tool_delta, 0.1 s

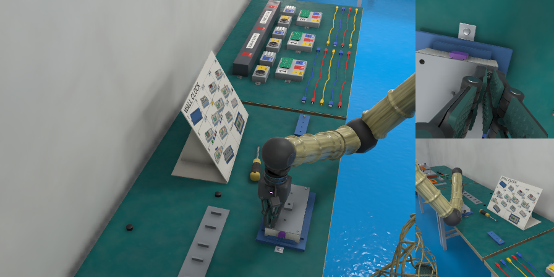R 186 1041 1071, 0 100 2, -92 0 38, 7. Base. Camera 1105, 0 58 81, 100 0 0

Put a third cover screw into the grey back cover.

R500499502501499503493 B500500500
